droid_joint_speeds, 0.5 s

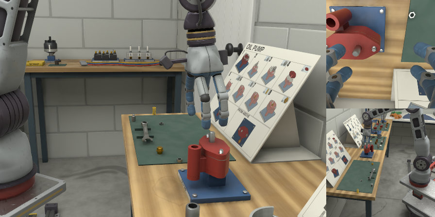R joints 74 13 103 0 58 -112, 459 -499 140, 3 -11 -99, 80 60 -4, 92, tips 19 -55 147, 18 53 147, -18 53 147, -18 -52 147. Torso joints 231. Camera -215 -723 343, 87 42 -26, 44 -90 2

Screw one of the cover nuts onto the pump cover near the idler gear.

[-0.25, -0.26, 0.44, -0.01, -0.55, 0.19, 0.54, 0.000, 0.024, -0.009, 0.000, -0.034, -0.031, 0.000, -0.033, -0.031, 0.000, 0.034, -0.032, 0.000]
